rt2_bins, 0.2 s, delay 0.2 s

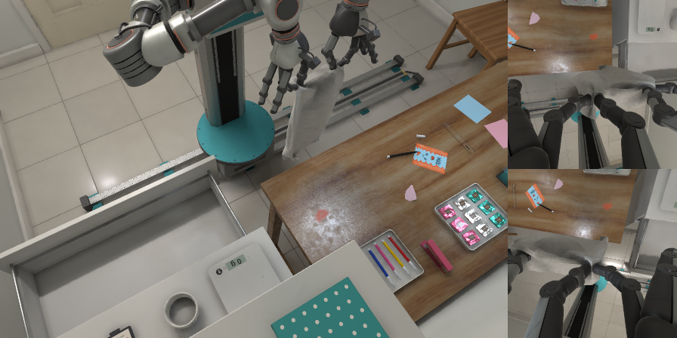R 561 -90 1183, 17 19 -97, 22 -96 -15, 0, tips 0 -10 145, 23 100 132, 0 7 145, -23 99 132. L 563 31 1195, 17 -19 -97, -15 -97 17, 1, tips 0 11 145, 23 -100 131, 0 -8 145, -23 -100 131. Base. Camera 1046 -501 1857, -42 25 -87, 50 87 1

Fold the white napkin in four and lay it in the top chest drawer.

0 147 129 124 129 118 128 255 128 128 128 128 128 128 128 128 128 128 128 128 147 128 124 129 119 129 255 128 128 128 128 128 128 128 128 128 128 128 128 128 128 128
